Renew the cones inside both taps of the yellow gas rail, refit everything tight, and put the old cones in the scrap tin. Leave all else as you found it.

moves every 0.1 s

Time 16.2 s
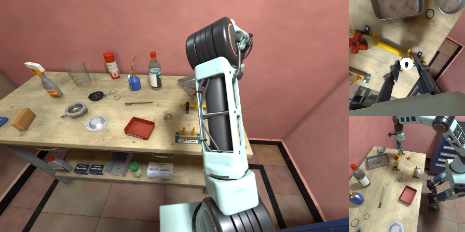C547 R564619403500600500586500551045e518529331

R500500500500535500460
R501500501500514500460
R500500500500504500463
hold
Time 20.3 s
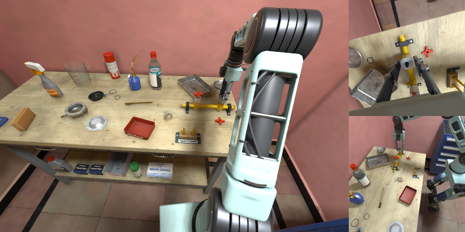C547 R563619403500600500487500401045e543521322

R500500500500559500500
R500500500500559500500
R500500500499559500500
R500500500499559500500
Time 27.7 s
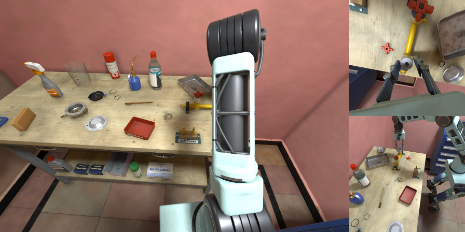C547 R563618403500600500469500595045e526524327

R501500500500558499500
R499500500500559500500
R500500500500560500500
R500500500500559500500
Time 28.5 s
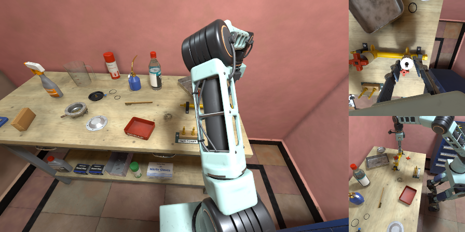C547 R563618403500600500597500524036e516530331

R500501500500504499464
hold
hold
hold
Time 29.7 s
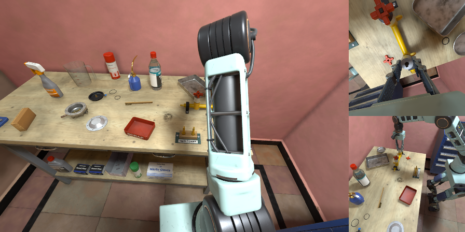C547 R563618403500600500508500600035e524525328

R501499500500445500500
R501499500500445500500
R500499500500446500500e509497497
R500499500500445500500
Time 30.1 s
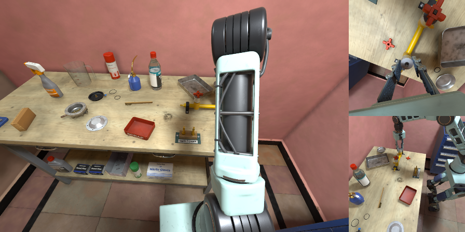C547 R563618403500600500432500573035e529523326

R500499500500446500500
R500499500500446500500
R500499501500445500500
R500499501500445500500
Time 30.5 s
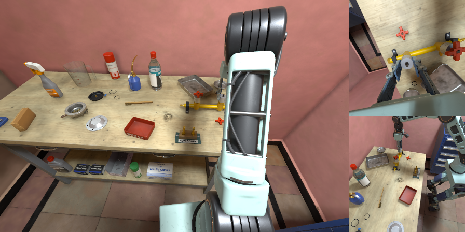C547 R564618403500600500400500499035e534522324

R500499500500446500500
R500499500500446500500
R500500500500446500500
R500500500500446501500
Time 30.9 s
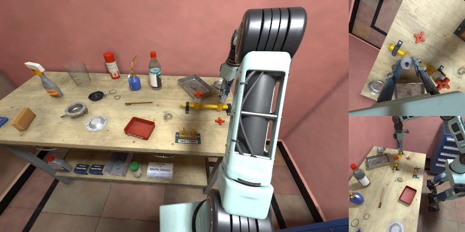C547 R564618403500600500433500425035e539521323

R500499501500446501500
R500499500500445500500
R500499500500445500500
R500499500500445500500
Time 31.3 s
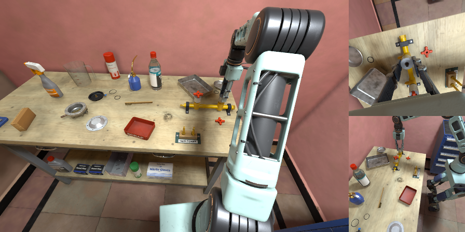C547 R564617403500600500510500401035e545521321

R500499500500445501500e508500497
R499500500500445501500
R499500500500447500500
R500499500500455500500
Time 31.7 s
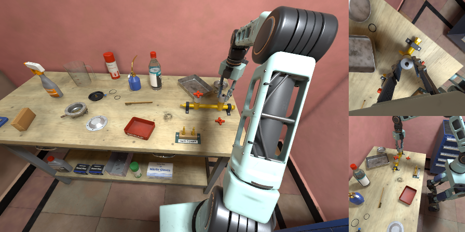C547 R563617403500600500573499432035e549521320

R500499500500465501500
R501500500500481500500
hold
hold
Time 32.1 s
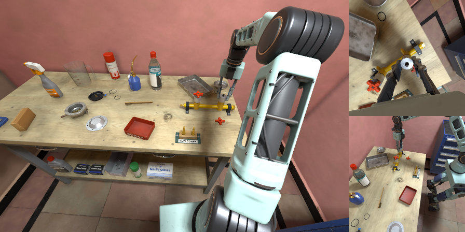C547 R564617403500600500591499459035e551521320

hold
R500490500500515500500
R500480500500530500500
R499474499500541500500
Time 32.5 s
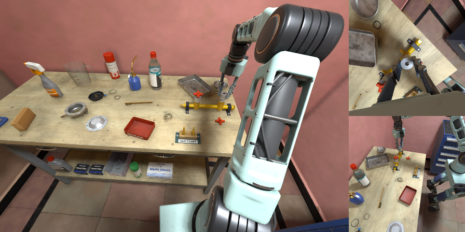C547 R564612403500600500575500434035e549520319

R499473499500547500500
R495476497500550500500
R489483492500550500500
R477496483500550500500
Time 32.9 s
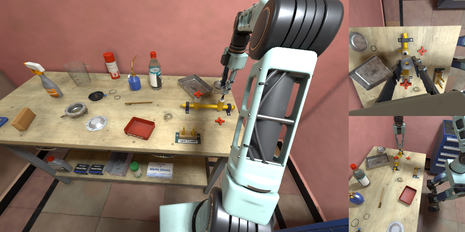C547 R561603401500600500519500402035e544517316

R467508474500550500500
R462516471499550499500
R462521471499551500500
R466529475499550500500
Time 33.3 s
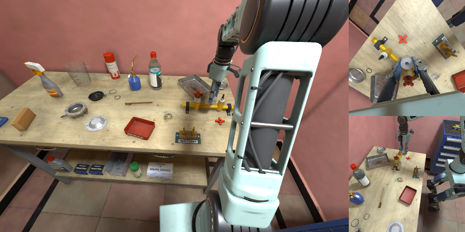C547 R544611388500600500438501422035e534509307

R472536478499551500500
R481540485500551500500
R490541492500548500500
R496535497500542501500
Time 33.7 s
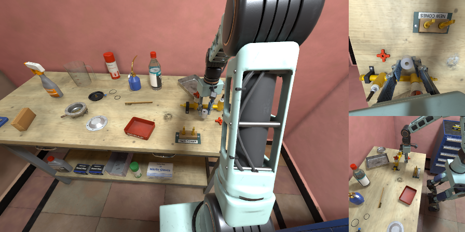C547 R536629382500600499401500485035e527510309

R500527499500532500500
R501518500500517500500
R500514500501506500514
R500508500
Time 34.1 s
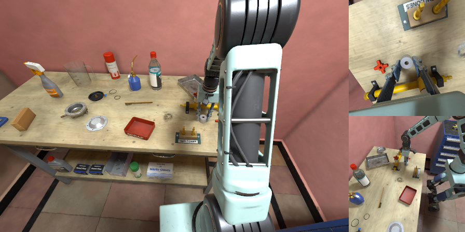C547 R536636382500600500400500508039e525513313

hold
hold
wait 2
R500491500
R501480500
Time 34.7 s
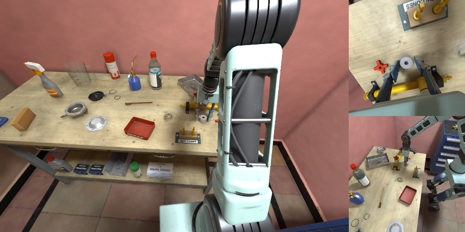C547 R536636382500600500400500508050e525513312

R502468502
R505460504499500500484
R514458510
R523461517
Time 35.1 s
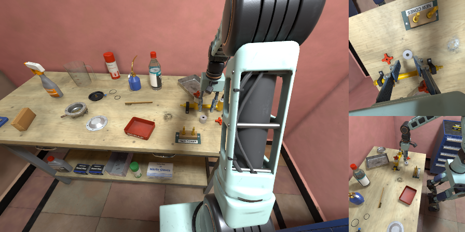C547 R539619385500600500400500508041e527509307

R530469523
R534476527
R536481528
R535486526
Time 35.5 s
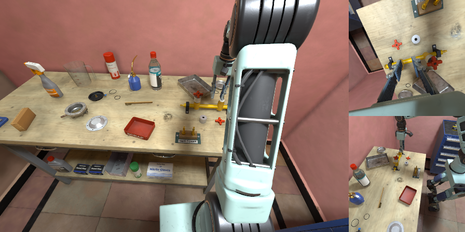C547 R554607395500600499400500507034e532514314

R529494522501500500500
R522503517
R512513509
R504521503e498506508
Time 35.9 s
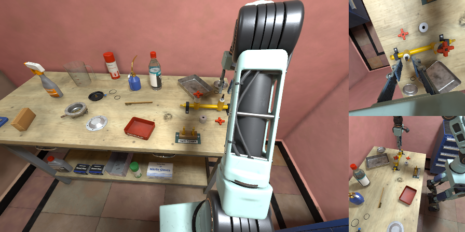C547 R563607403500600500400500507034e536519321

R500521500
R500516500
R500508500
R500502500
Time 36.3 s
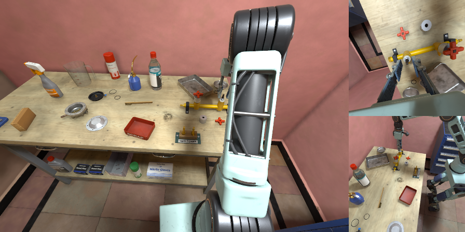C547 R564615403500600500400500508034e536521323

hold
hold
R500507500
R500513500
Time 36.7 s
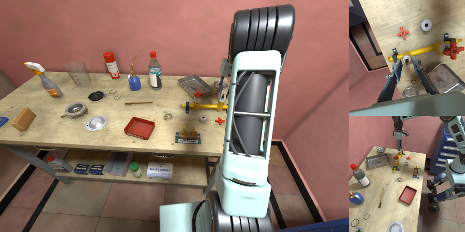C547 R564616403500600500400500507034e536521323

R500514500
R500512500
R499507499
R500502500
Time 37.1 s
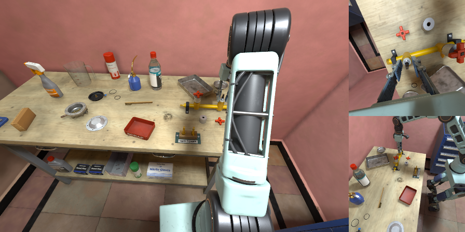C547 R563621403500600500400500507034e536522324

hold
R500500500500500500488
hold
hold
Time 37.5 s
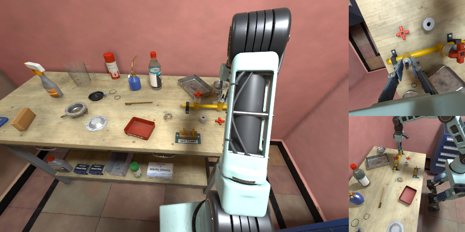C547 R563621403500600500400500507026e536522325

hold
R500501501
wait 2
R500493500
R500486500
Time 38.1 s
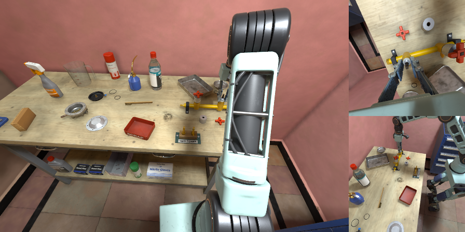C547 R563620403500600500400500507025e536522324

R500480500
R500479500
R500478500
R499478499
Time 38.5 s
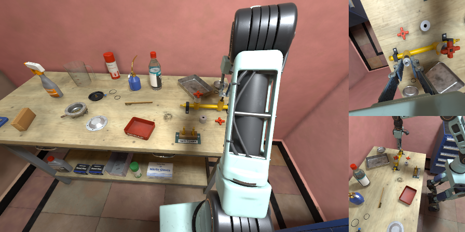C547 R563611403500600500400500507025e535520322

R495482494
R489488487
R480495478
R472502470
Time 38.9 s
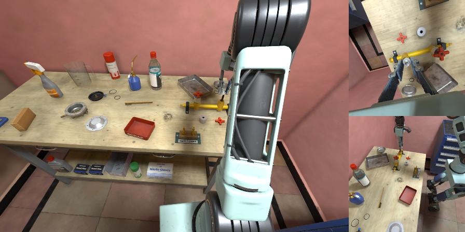C547 R558605397500600500400500508025e533515315

R467506464
R465507461
R464508461
R465508461
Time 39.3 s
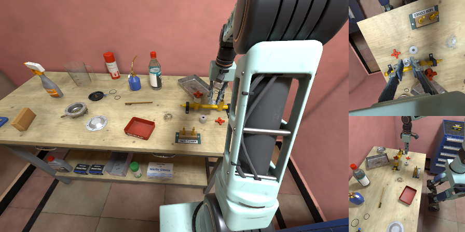C547 R545608383500600501400500508025e528506300

R465508461
R464508461
R466507464
R471507468
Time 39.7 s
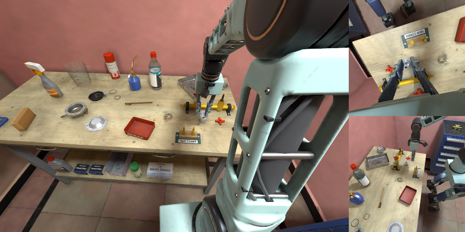C547 R528612364501600501400500508025e526501286

R477511474
R484513482
R491513491
R497511497
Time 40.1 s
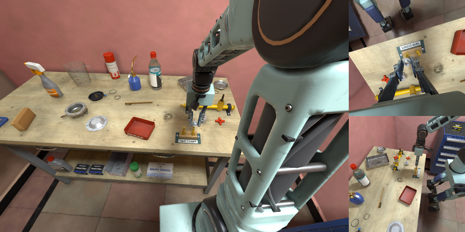C547 R521617356500600500400500507025e526500282

R500507499
R500502500
hold
hold
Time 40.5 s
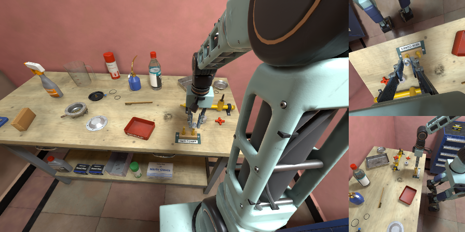C547 R520619355500600500400500507025e525500283

R500504500
R500508500
R500511499
R500512499
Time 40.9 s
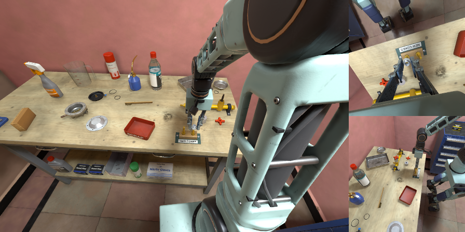C547 R520623355500600500400500507025e525500284

R500512500
R500512500
R500512500
R500511500
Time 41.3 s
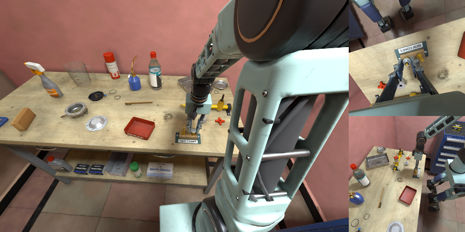C547 R520628355500600500400500507025e524501288

R500511500
R500510500
R500508500
R500506500
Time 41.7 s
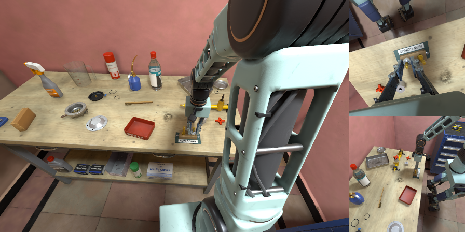C547 R520632355500600500400500507025e523502290

hold
hold
hold
R500500500500500500510
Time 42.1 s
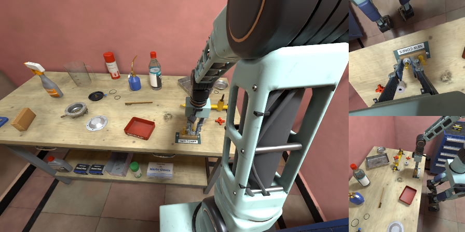C547 R520632355500600500400500507025e523502291

R500500500500500500506
hold
hold
hold
hold
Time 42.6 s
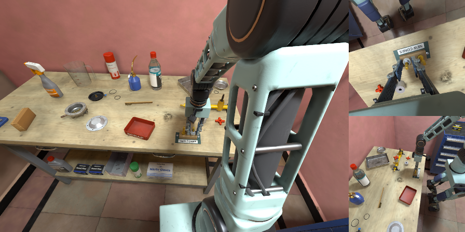C547 R520632355500600500400500507031e523502291

R500495500
R500485500
R500474500
R500466500
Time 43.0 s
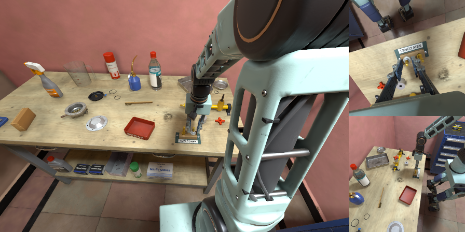C547 R520626355500600500400500508031e524501287

R505467505
R512472513
R521480523499500500489
R529486533
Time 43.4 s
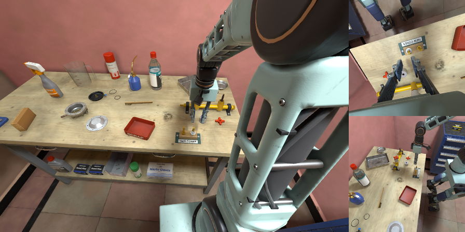C547 R525613361500600500400500507029e526500284

R534490539
R536491540
R537490540
R537490540501499500500
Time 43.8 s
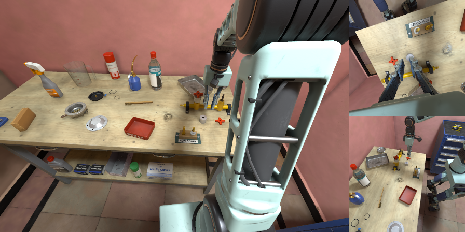C547 R539609376500600499400500507020e527505299

R536491540
R536491540
R533493537
R530495534
